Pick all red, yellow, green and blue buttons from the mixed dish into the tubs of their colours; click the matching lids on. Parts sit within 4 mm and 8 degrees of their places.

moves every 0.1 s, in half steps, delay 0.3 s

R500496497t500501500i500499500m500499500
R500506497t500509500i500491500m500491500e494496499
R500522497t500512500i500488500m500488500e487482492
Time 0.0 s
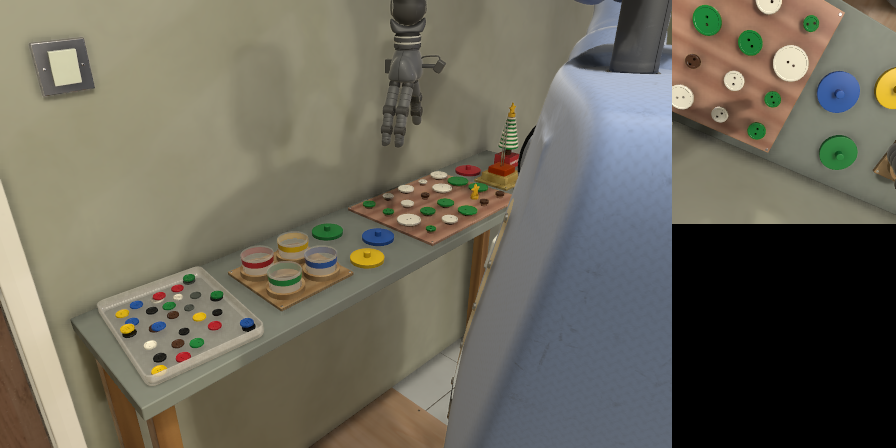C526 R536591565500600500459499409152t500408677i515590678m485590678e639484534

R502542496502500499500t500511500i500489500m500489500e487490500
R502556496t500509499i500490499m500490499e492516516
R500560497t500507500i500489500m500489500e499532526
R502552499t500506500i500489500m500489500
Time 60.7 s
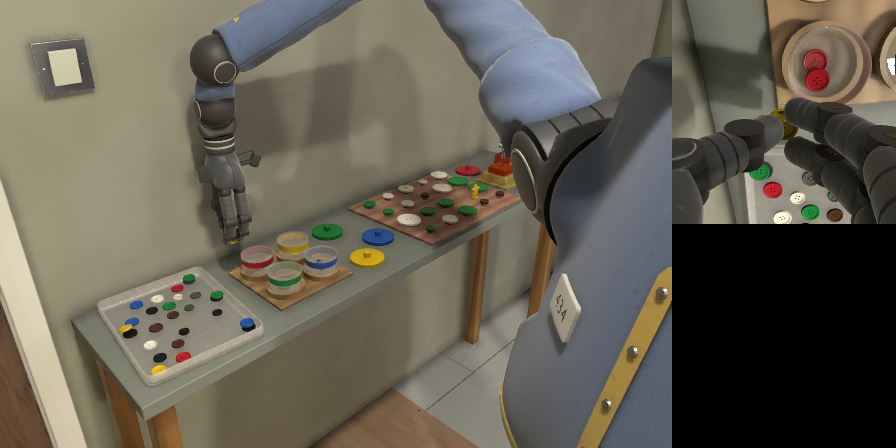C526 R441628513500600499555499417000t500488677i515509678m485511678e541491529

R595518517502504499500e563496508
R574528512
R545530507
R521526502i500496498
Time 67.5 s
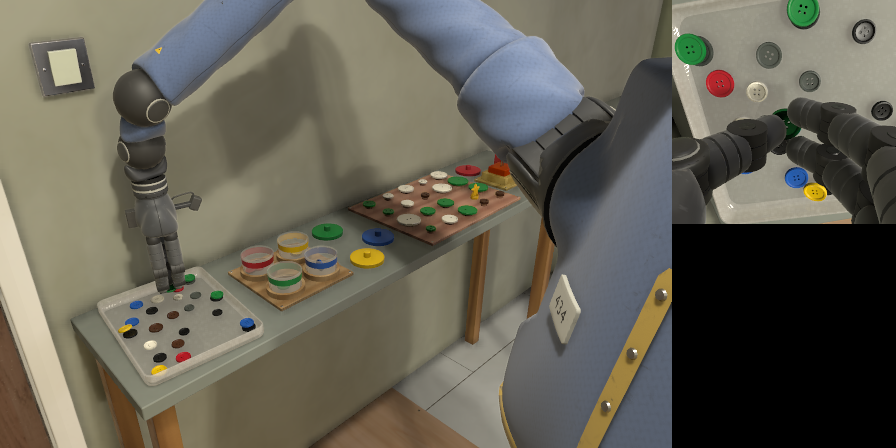C526 R414636476500600500544500410000t500490677i515512678m485513679e500487507

hold
R510488500t500507497i500495498
R527478503m500494498
R552472509500504500500t500506497i500496498
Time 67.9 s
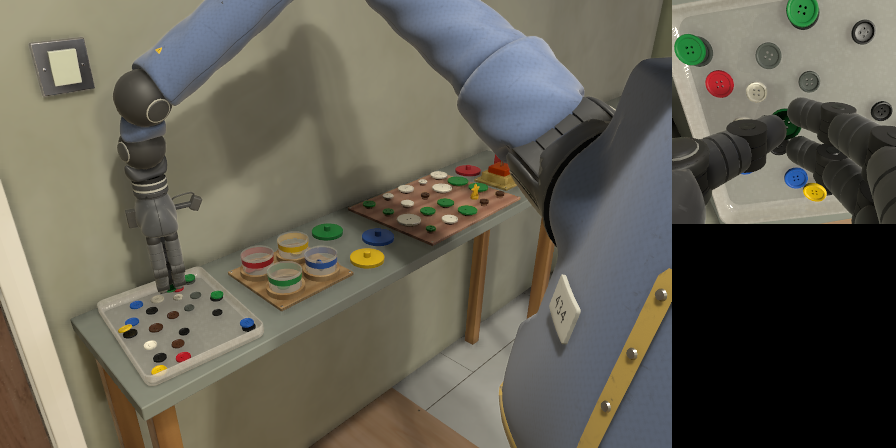C526 R414636476500600500544500410000t500490677i515512678m485513679e500486507

R575474517500510500500
R593480521500514500500m500495498
R601486522500516500500
R604492522500518500500t500506498
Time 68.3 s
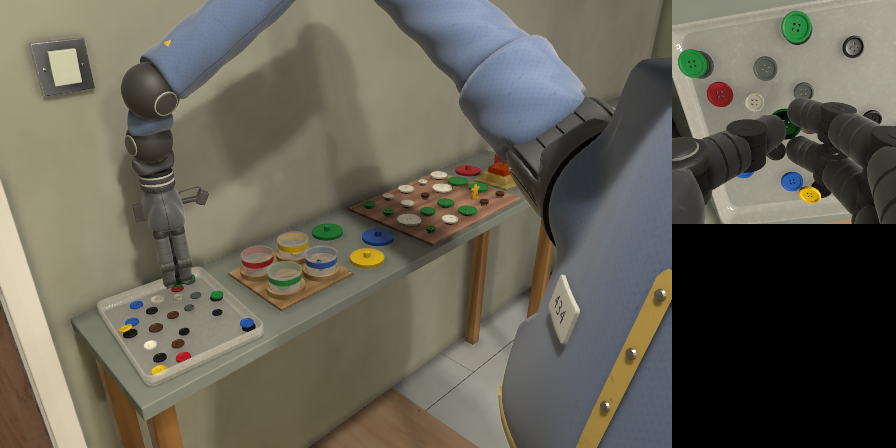C526 R421632477500600500542500409000t500490677i515512678m485513679e510485512

R604494522500516497500
R604496522500516497500e587512540
R599498523500516497500e577482513
R596502521502516499500e576492516
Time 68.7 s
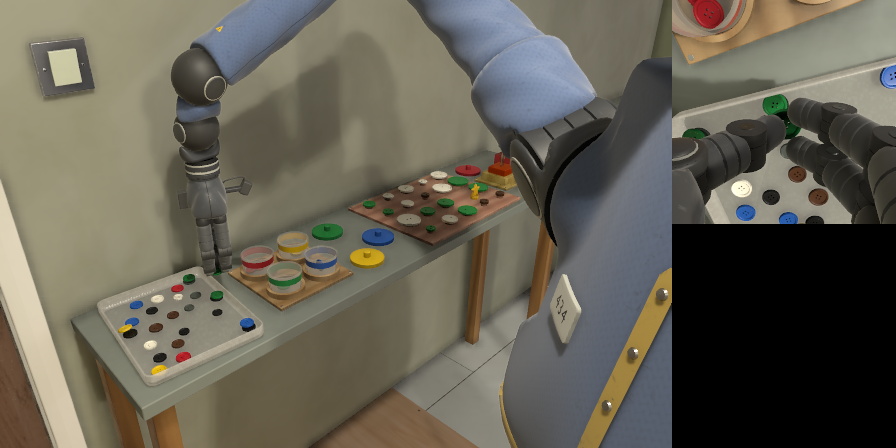C526 R442630482499600500531500405000t500490677i515512678m485513679e531488524

R580510518502516499500e571518529
R562520513500514497500e548534531
R537524510500508497500e519526518
R517518502t500504498i500497499m500496498
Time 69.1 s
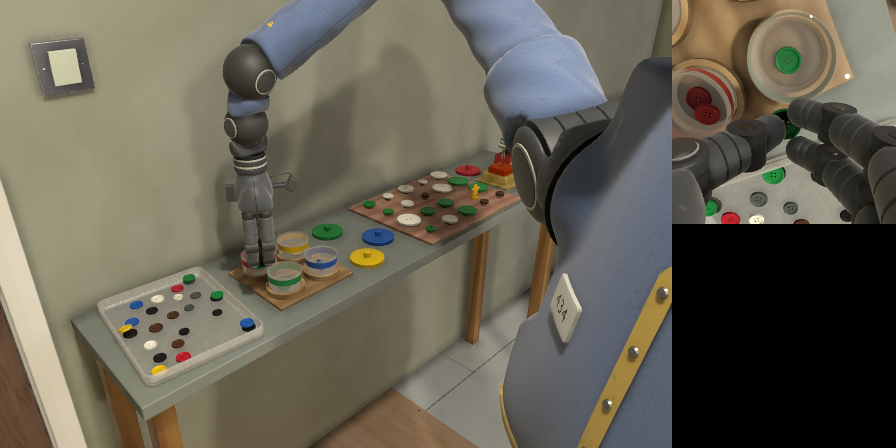C526 R462631487499600500520500402000t500490677i515512678m485513679e548488529

Rt500499499i500501500m500500499
R503498498t500493499i500505500m500504499
Rt500491500i500507500m500506500
Rt500491500
